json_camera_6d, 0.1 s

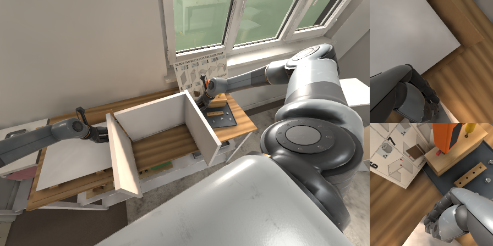R 47 -99 809, -79 46 39, 48 8 87, 0, tips 16 44 122, 24 53 125, 6 52 124, -13 51 121. L -383 50 709, 68 -2 74, 65 -46 -61, 0, tips 17 -38 122, 24 -50 124, 6 -50 124, -13 -52 121. Base. Head -29 55. Camera 1516, 0 -57 -82
{"right": {"position": [0.047, -0.099, 0.809], "rotation": [-0.372, -0.881, 0.291, 0.481, 0.085, 0.872], "gripper": 0.000, "thumb": [0.016, 0.044, 0.122], "index": [0.024, 0.053, 0.125], "middle": [0.006, 0.052, 0.124], "ring": [-0.013, 0.051, 0.121]}, "left": {"position": [-0.383, 0.050, 0.709], "rotation": [-0.350, -0.890, 0.293, 0.649, -0.456, -0.609], "gripper": 0.000, "thumb": [0.017, -0.038, 0.122], "index": [0.024, -0.050, 0.124], "middle": [0.006, -0.050, 0.124], "ring": [-0.013, -0.052, 0.121]}, "base": [0.000, 0.000, 0.000], "head": [-0.499, 0.967]}

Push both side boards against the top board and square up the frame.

{"right": {"position": [0.048, -0.099, 0.808], "rotation": [-0.372, -0.881, 0.291, 0.482, 0.085, 0.872], "gripper": 0.000, "thumb": [0.017, 0.044, 0.122], "index": [0.024, 0.051, 0.125], "middle": [0.006, 0.052, 0.125], "ring": [-0.013, 0.051, 0.121]}, "left": {"position": [-0.382, 0.050, 0.709], "rotation": [-0.350, -0.890, 0.293, 0.649, -0.456, -0.609], "gripper": 0.000, "thumb": [0.018, -0.045, 0.120], "index": [0.024, -0.045, 0.122], "middle": [0.006, -0.048, 0.123], "ring": [-0.013, -0.052, 0.121]}, "base": [0.000, 0.000, 0.000], "head": [-0.499, 0.967]}
